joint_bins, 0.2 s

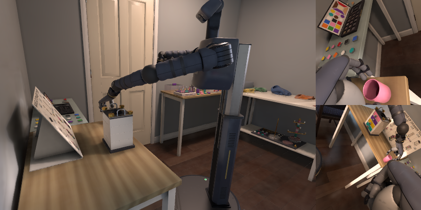R joints 71 105 -75 111 128 -70 -70, 341 -429 266, 0 0 -100, 35 94 0, 0, tips 21 44 80, 18 46 124, 6 43 74, -10 40 66, -22 38 60. L joints 73 -2 -98 44 65 -39 31, 683 -71 70, -1 0 -100, -89 46 1, 54, tips 15 -12 124, 24 -82 126, 6 -81 125, -10 -40 66, -22 -39 59. Torso joints 757. Base. Camera 353 1054 437, -1 -97 -26, -100 0 3

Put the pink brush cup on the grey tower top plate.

128 128 128 128 128 128 128 0 128 128 128 128 128 128 128 128 128 128 128 128 128 128 128 124 125 129 120 129 132 123 143 128 128 128 128 128 128 128 128 128 128 128 128 128 128 128 128 128 128 128
